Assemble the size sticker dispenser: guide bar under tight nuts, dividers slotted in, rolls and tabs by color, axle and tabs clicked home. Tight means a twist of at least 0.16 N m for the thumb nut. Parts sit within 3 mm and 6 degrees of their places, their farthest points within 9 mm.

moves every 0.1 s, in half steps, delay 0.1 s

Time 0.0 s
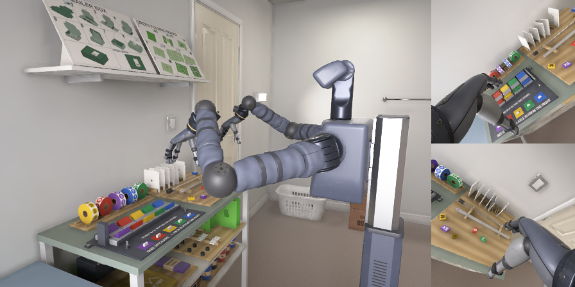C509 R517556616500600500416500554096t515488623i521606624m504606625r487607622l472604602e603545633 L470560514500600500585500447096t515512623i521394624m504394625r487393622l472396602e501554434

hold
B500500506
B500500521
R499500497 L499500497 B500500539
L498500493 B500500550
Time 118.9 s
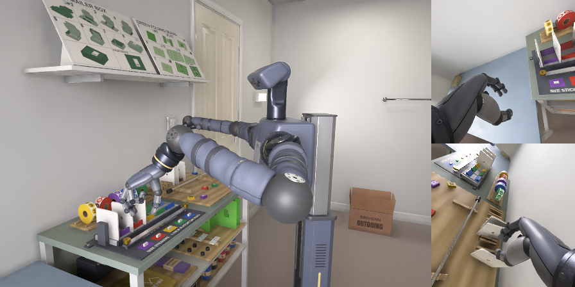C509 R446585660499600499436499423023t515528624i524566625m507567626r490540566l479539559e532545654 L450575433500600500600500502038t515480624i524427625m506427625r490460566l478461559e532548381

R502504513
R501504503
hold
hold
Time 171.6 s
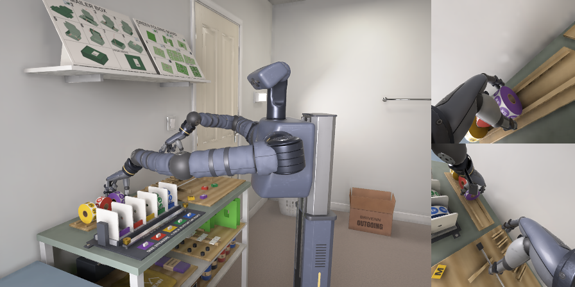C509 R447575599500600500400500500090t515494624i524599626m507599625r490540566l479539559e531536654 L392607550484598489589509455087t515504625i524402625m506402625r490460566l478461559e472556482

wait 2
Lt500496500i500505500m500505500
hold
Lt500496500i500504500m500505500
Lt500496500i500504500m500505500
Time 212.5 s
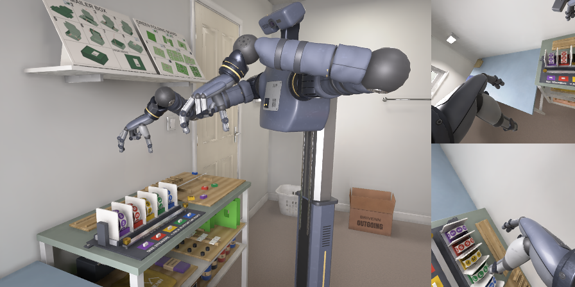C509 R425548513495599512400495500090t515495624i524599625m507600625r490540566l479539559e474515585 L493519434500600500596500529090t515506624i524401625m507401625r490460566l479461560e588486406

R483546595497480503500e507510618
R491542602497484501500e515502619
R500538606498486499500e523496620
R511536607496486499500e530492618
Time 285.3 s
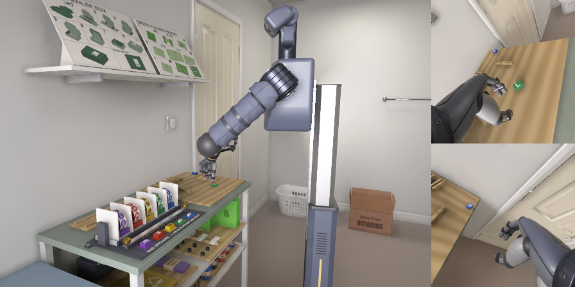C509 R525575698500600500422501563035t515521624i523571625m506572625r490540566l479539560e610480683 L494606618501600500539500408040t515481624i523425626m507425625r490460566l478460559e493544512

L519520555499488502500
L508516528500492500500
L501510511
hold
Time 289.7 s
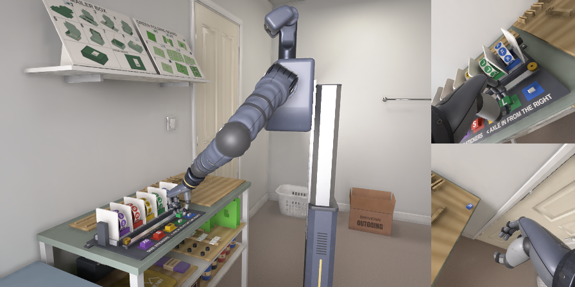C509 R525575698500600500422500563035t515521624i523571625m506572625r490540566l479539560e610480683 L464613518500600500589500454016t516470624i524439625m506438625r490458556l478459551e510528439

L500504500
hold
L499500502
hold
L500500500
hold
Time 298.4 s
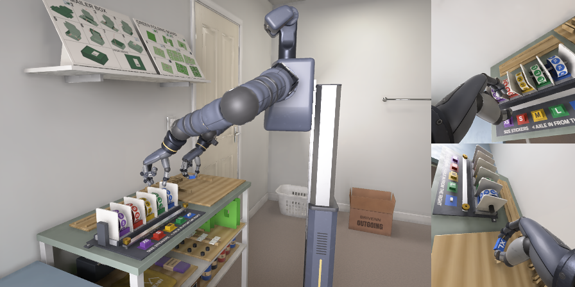C509 R470594587500600501412500453026t516526624i524567625m506566625r490542556l478541551e535522665 L446575499500600500597500474035t515478624i523428625m506428625r490459566l478461559e513505427

R503500385500462500500
R503504385500462500500e439498429
R503508385498462499500e441496423
R504518387498464499500e446500415
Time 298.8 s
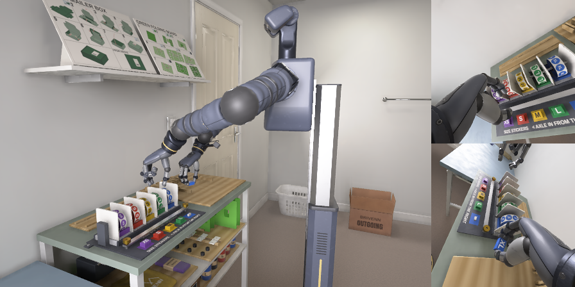C509 R471595562500600501428501430026t516526624i524567625m506566625r490542556l478541551e521523651 L447575499500600500597500474035t515478624i523428625m506428625r490459566l478461559e513505427

R504530387500464500500
R503550398499466502500
R503568415499472502500
R503568446500482500500
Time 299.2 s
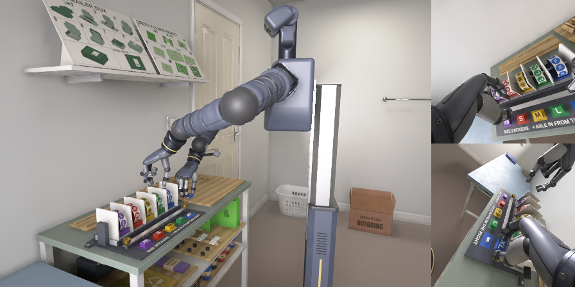C509 R471601541500600501447501415026t516526624i524567625m506566625r490542556l478541551e511524631 L446575499500600500597500474035t515478624i523428625m506428625r490459566l478461559e513505427

R502554475
R501534496497498501500
R499518502
hold
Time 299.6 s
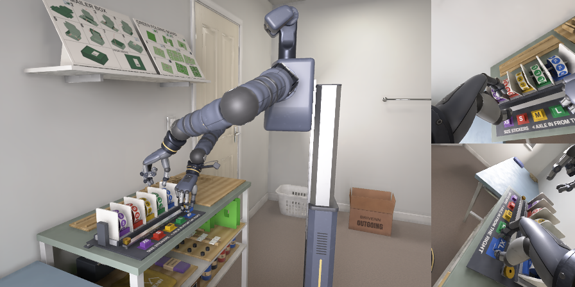C509 R472613533500600500454500411026t516526624i524567625m506566625r490542556l478541551e511529620 L446575499500600500597500474035t515478624i523428625m506428625r490459566l478461559e513505427

hold
hold
R500500500
hold
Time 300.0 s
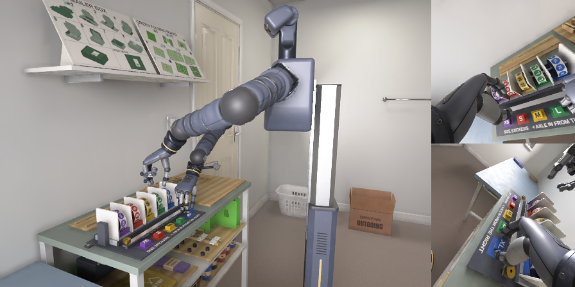C509 R471614533500600500454500411026t516526624i524567625m506566625r490542556l478541551e512530620 L446575499500600500597500474035t515478624i523428625m506428625r490459566l478461559e513505427

hold
hold
R502506501501494498500
R499510502501490498500
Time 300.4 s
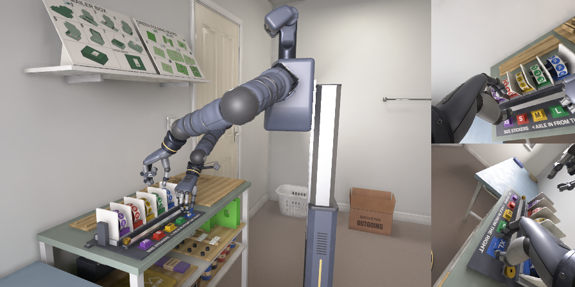C509 R472614534500600500454500411026t516526624i524567625m506566625r490542556l478541551e512530620 L447575499500600500597500474035t515478624i523428625m506428625r490459566l478461559e513505427

R500510500
R502510501
R507508498e499500496
R508506496
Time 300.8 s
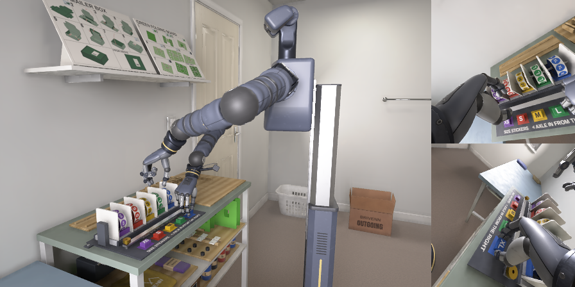C509 R472616534501600500458501409026t516526624i524567625m506566625r490542556l478541551e511530618 L446575499500600500597500474035t515478624i523428625m506428625r490459566l478461559e513505427

R503506499
R499508502e505512497 L500500500
R497506501e506512500
hold
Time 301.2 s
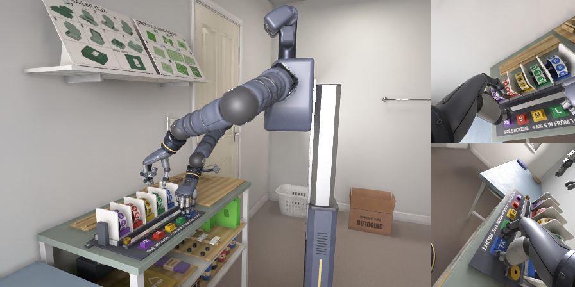C509 R472618533501600500458501409026t515526624i524567625m506566625r490542556l478541551e512530618 L446575499500600500597500474035t515478624i523428625m506428625r490459566l478461559e513505427

hold
hold
hold
hold
Rt500511497i499495498m500494498
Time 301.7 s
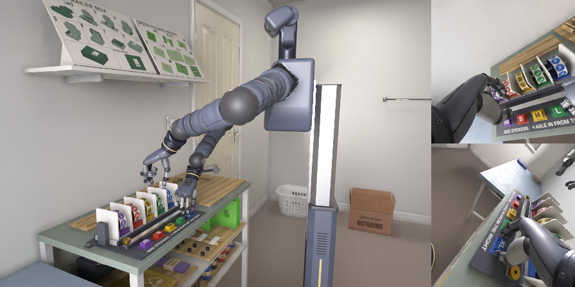C509 R472618533501600500458500409026t516526624i524567625m506566625r490542556l478541551e512531618 L446575499500600500597500474035t515478624i523428625m506428625r490459566l478461559e513505427

R502498501t500499500i500499500m500499500
Rt500499500i500502500m500501500
R500496500t500498500i500503500m500503500
R500490500t500497500i500504500m500504500
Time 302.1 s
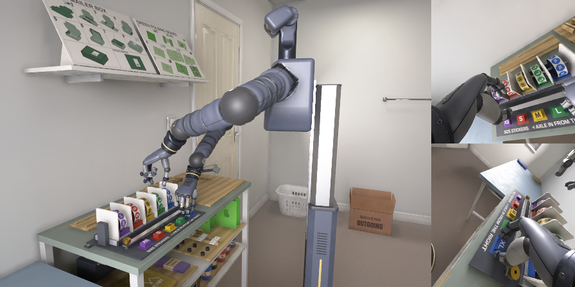C509 R472618533501600500458501409030t515524625i524569625m507568626r490542556l478541551e512531618 L446575499500600500597500474035t515478624i523428625m506428625r490459566l478461559e513505427

R500482500t500493500i500507500m500509500r500499502l500499501
R499474502i500506500r500497503l500499504
R499470502i500504500r500499506l500499503
R500478500r500500504l501499505
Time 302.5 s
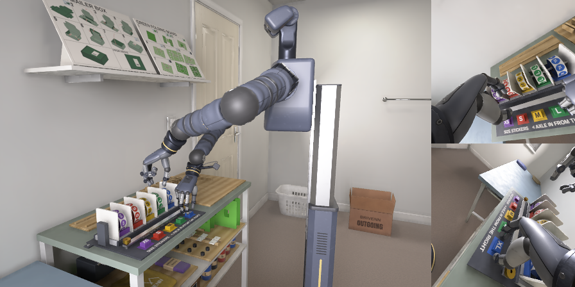C509 R472613534501600500458501409044t515517625i524576625m507577626r490540559l478540554e511529620 L446575499500600500597500474035t515478624i523428625m506428625r490459566l478461559e513505427

Rr500500503l501499504
Rr500500502l501499504
Rr500500502l500500502
R500498500r500500502 L500500500t500496500i500504500m500503500
R501484504r500500502l500500501 L499508496500492500500t500495500i500505500m500504500
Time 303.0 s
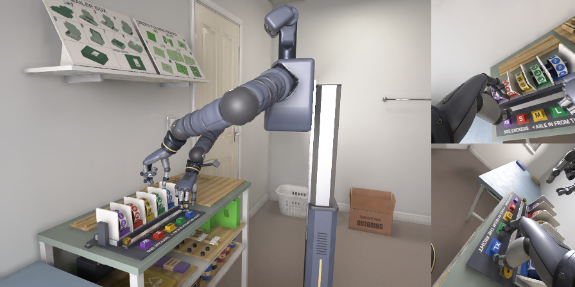C509 R472611534501600500458501409045t515516624i524576625m507577626r490540563l479539559e511528621 L446575499500600500597500474035t515478624i523428625m506428625r490459566l478461559e513505427

R502466513500504500500r500500502 L497518489500482500500i500505500m500504500
R506454544500514500500 L494530479500468500500t500496500i500505500m500504500
R512452576500524500500 L495542471498456499500t500496500i500505500m500504500
R513454599500532500500 L494548468497448501500i500505500m500504500e489528515
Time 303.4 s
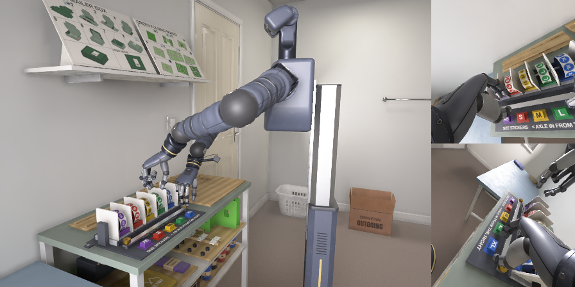C509 R472605537501600500454501411045t515516624i524577625m507577626r490540566l479539560e511525627 L446579496500600500599500487025t515473624i524434625m506433625r490459566l478461559e513507427

R516460609500534500500 L492548468499446502500t500496500i500505500m500504500e485528518
R517464611500536500500 L492550466500446500500t500496500i500505500m500504500
R517468611501536498500e560488592 L493552464500446500500i500505500m500504500
R517470611501536498500e562484584 L492552461500444500500t499496500i500505500m500504500
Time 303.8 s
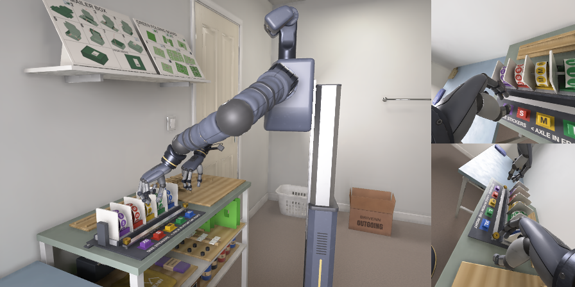C509 R476596560500600500433500425045t515516624i524577625m507577626r490540566l479539560e521524649 L444589489500600500597500526014t516468624i524441626m506438625r490459566l478461559e510514431

R516472611500536500500e567482577 L491552463498444499500t499496500i500506500m500504500
R517474611500536500500 L491550465498446499500t500496500i500506500m500504500
R515474613501536498500 L491548465500446500500t500496500m500505500
R517476613501536498500 L492550466500448500500t500496500m500505500
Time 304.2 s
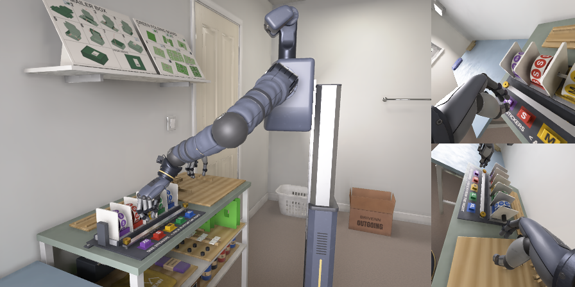C509 R479590584500600500416500446045t515516624i524577625m507577626r490540566l479539560e536521667 L442601481500600500578500563004t515464624i524447626m506443625r490459566l478461559e508522437

R517476611502536501500 L494546468498452499500t500496500m500505500
R516476611502536501500e573466548 L496534473498464499500t500496500
R516478611501536498500e568460542 L498524482500474500500t500497499i500502499m500501499
R516478611501536498500 L497512491500486500500t501493497i499504498m500503498r500500498l501500499
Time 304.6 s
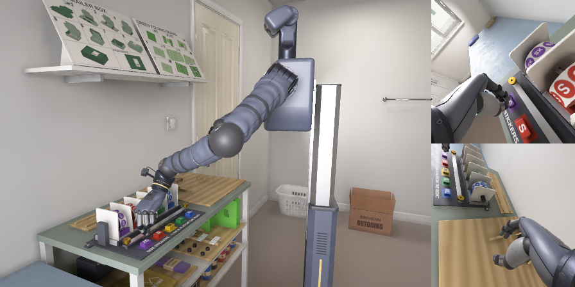C509 R483584608500600500404500471045t515516624i524577625m507577626r490540566l479539560e553515679 L441610474501600500552500585000t515460625i524449626m506449625r490459566l478461559e506529443

R516478611500536500500 L499508496500494500500t501489496i498506498m500505498r500500497l501500497
R517480611500536500500 L499512497t500496499i499502499m500502500r500500497
R517480611500536500500 L500522500r500500497l500500497
R516480609501534498500 L500532500r500500497
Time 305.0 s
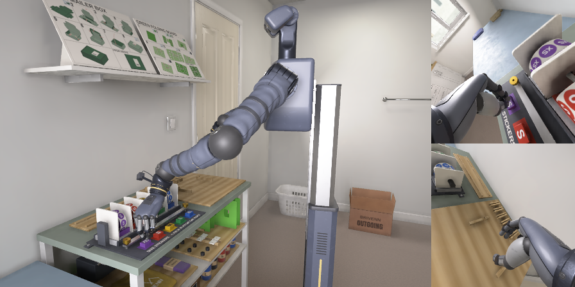C509 R486580633500600500400500498045t515516624i524577625m507577626r490540566l479539560e568507685 L440613473501600500546500589000t515458624i523450625m507450625r490459563l479461557e506531445

R514482602503532499500 L500538500r500499498l500499499
R509486579502526501500 L503542499t502493498i499503499m500502499l500499499
R501492553500518500500 L503548499t502489496i499505498m499504498r500499498l500499498
R491496527501510498500 Lr500499497
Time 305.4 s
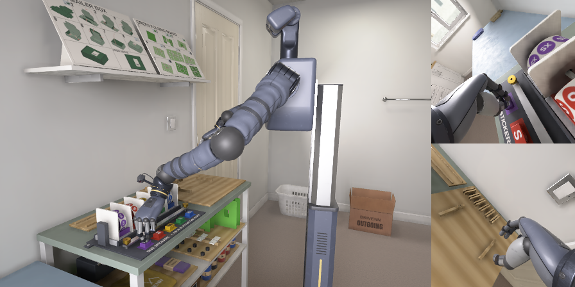C509 R491576654500600500402500521045t515516624i524577625m507577626r490540566l479539560e579501687 L440615473499600500546501589000t514458624i523450625m506450625r490459561l479460555e506533447

R487498508501506498500 L503548499499500496500l500499498
R487500500 L503548497r499499498l500499498
R489500496
hold
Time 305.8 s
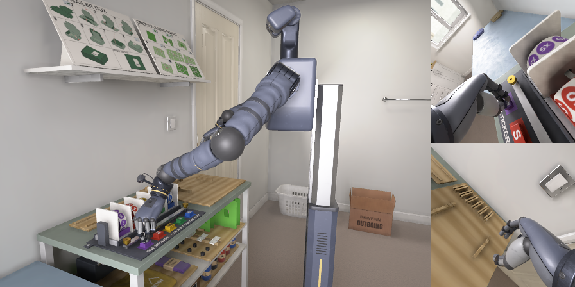C509 R491575659500600499404500526045t515516624i524577625m507577626r490540566l479539560e581500688 L440615473498600500545501589000t513458623i523451625m505450624r490458558l478459552e505533447

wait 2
Lr500499499
R487500494
R484502492
R480502489
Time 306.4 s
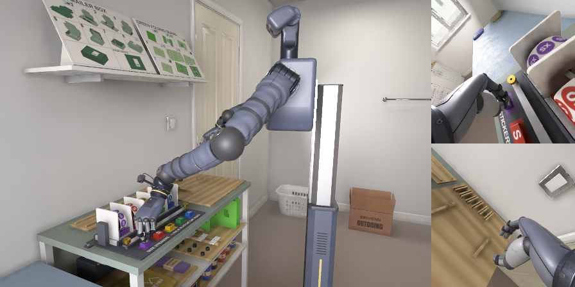C509 R491575659500600499404500526045t515516624i524577625m507577626r490540566l479539560e581500688 L440615473498600500545501589000t513458623i523451625m505450624r490457556l478459551e505533447

R480500489
hold
hold
R489502494 L503528497
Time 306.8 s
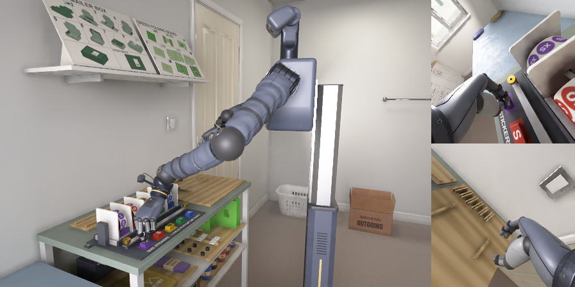C509 R490575658500600499403500526045t515516624i524577625m507577626r490540566l479539560e580501688 L440615473498600500545501589000t513458623i523451625m505450624r490457556l478459551e505533447

L503508497
L505490504e499488491
L510474514e496486492
L518474534t502491497e496494501
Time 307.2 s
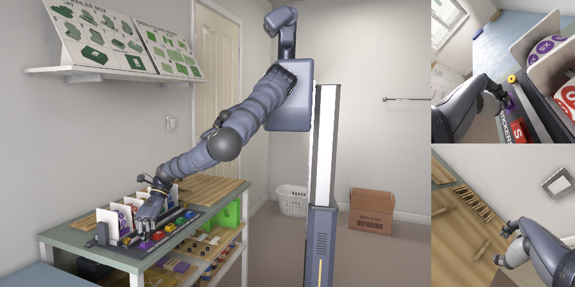C509 R488575657500600500403501526045t515516624i524577625m507577626r490540566l479539560e580501688 L440614474501600500546500589000t514457623i524451625m505450625r490457556l478459551e506532446

L528486549
L530498556
L525506551
L517518537
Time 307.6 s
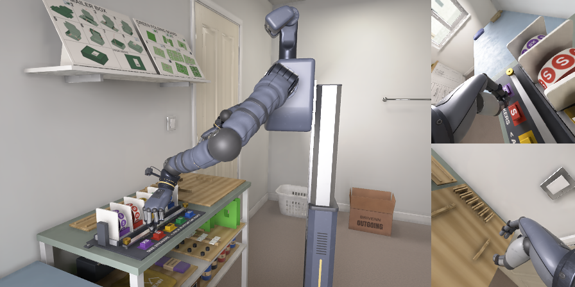C509 R489575658500600499404500526045t515516624i524577625m507577626r490540566l479539560e580501688 L446611484500600499546501589000t514457623i524451625m505450625r490457556l478459551e505533447

L511528523
L507536511t501498500i499501500m501501500r500500499l500499499
L503540503r500501501l501500501
L503542499t502494498i499503499m500502499r500501502l501501502
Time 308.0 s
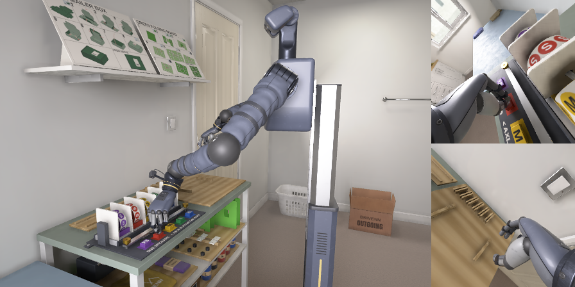C509 R489575658500600500403500526045t515516624i524577625m507577626r490540566l479539560e580501688 L448615488500600499545501589000t514457624i523451625m506450625r490457556l478458551e505537451

L503548499t502491497i499504498m500504498
Lr500500499l500500499
Lr500499498
hold
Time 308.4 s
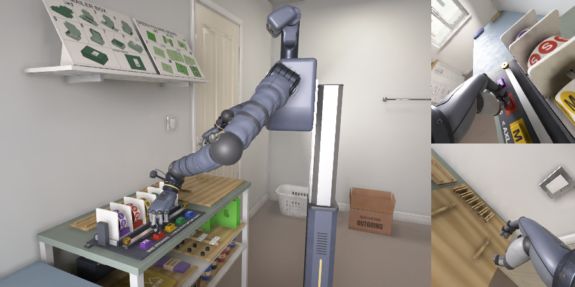C509 R490575658500600499403500526045t515516624i524577625m507577626r490540566l479539560e580501688 L448615488498600499545502589000t514457623i523451625m506449624r490458557l478459552e505538452

hold
L503528499
L502508501
L504490506e496490494
Re496492501 L509476516
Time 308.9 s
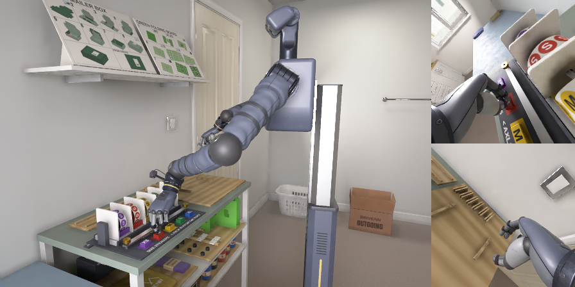C509 R489575658500600499404500526045t515516624i524577625m507577626r490540566l479539560e580501688 L448615488500600499545501589000t514456623i524450625m507449625r490457556l478459551e505538451

L518474534m499505498
L526486549
L528498554
L526504549500500500500
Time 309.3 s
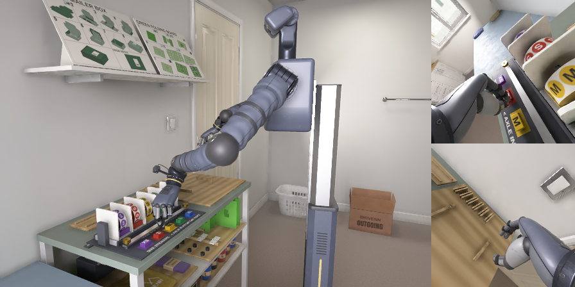C509 R489575658500600500404500526045t515516624i524577625m507577626r490540566l479539560e580500688 L452611495500600500546500589000t515457624i524450625m506449625r490457556l478459551e504538453

L517516537
L511528523
L508536509t501495498i499503499m500503499r500499498l500499499
L503540503t501499500i500502500m500501500r499500500l501500500
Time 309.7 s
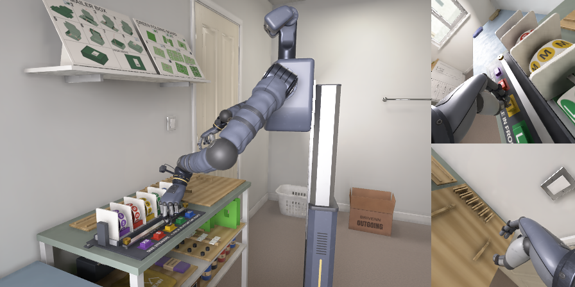C509 R488575658500600500404500526045t515516624i524577625m507577626r490540566l479539560e580500688 L455614503500600499546500589000t515457624i524450625m506449625r490457556l478459551e504542458

L504542501t501497499i499502500m500501500r500501502l501501502e503508511
L502548501t502492497i499504498m500503498
R488504498501500498500 Lt502491497i499504498m500504498r500500501l500500501
L503548499r500500499l500499499
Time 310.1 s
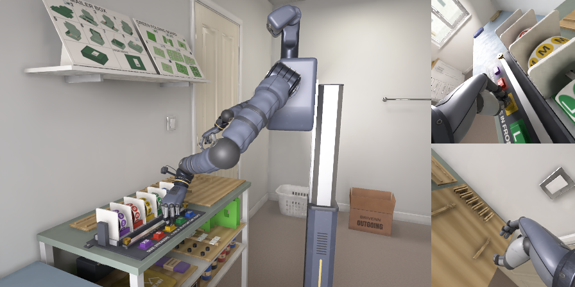C509 R490574658500600499403500526045t515516624i524577625m507577626r490540566l479539560e579500688 L456615503498600499545502589000t514457623i523451625m506450624r490458558l479459552e503542460

Lr500499498
hold
L502544501
L502528501
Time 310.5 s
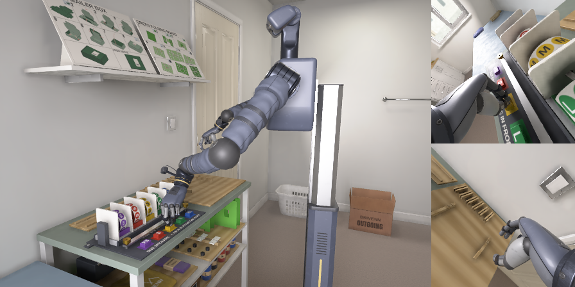C509 R490575658500600500404500526045t515516624i524577625m507577626r490540566l479539560e579500688 L456615503498600499545502589000t514457623i523451625m506450624r490457556l478458551e504542459

L502508501
L504490508
R496500499 L509476518
L518474534
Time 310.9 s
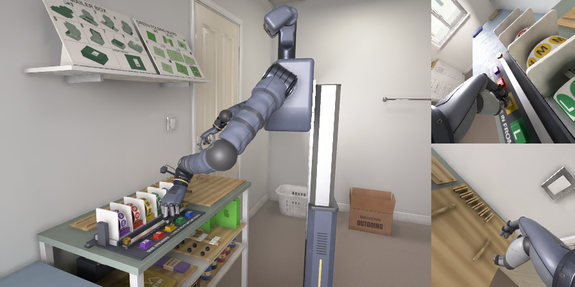C509 R488575657501600500404501526045t515516624i524577625m507577626r490540566l479539560e580500688 L456614504500600500546500589000t515456624i524450625m507449625r490457556l478458551e504542459

L528488547
L529498552e493516534
L525504551e492514535
L517514537
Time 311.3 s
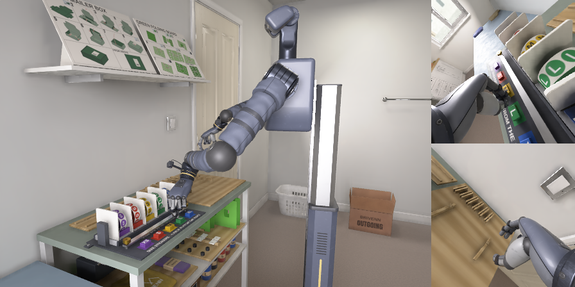C509 R489575658500600500404500526045t515516624i524577625m507577626r490540566l479539560e579500688 L462611514500600499546501589000t515456624i524450625m507449625r490457556l478458551e503545464

L511528523
L508538509t501499500i499501500m499501500l500500499
L503540503r500501501l500500501
L504542501t501495498i499503499m500503499r500501502l501501502
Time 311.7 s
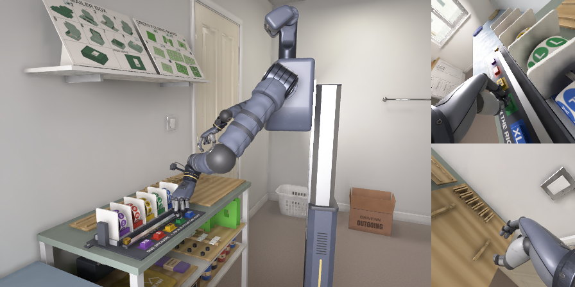C509 R489575658500600500404500526045t515516624i524577625m507577626r490540566l479539560e579500688 L463615518499600499545501589000t514456624i523451625m506449625r490457556l478458551e503547469

L504548499t502491497i499505498m500505498
Lr500500499l501500500
Ll500499499
Lr500499498
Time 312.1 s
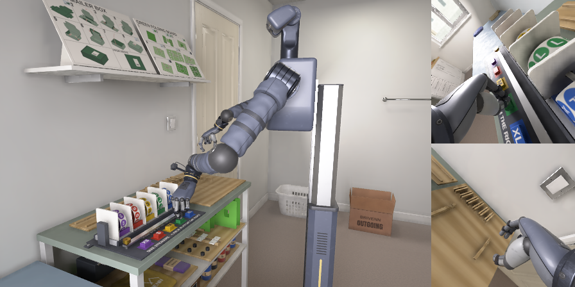C509 R490575658500600500403500526045t515516624i524577625m507577626r490540566l479539560e579500688 L463615518498600499545502589000t514456623i523451625m506449624r490458557l479459552e503548469

hold
L503546499
L503528499
L504508501
L506490508
L511476518l500500499
